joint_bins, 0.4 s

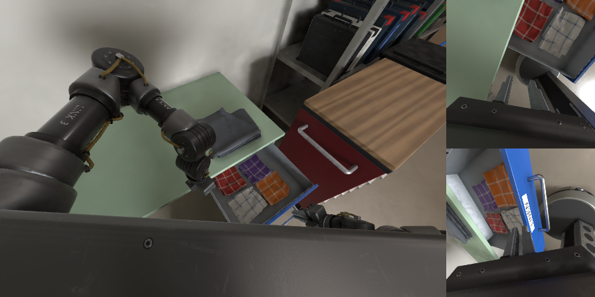R joints 39 73 -119 135 17 -36 -37, 240 -285 842, 35 40 -85, -73 -45 -52, 8. L joints 87 5 -118 130 -68 -20 -11, 308 91 915, -2 -2 -100, -67 -74 2, 33. Torso joints 830. Base. Head 3 58. Camera 118 2 1511, 53 3 -85, 5 -100 0

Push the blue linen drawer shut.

71 105 126 93 219 172 72 0 139 167 120 147 129 124 126 93 127 128 128 128 128 128
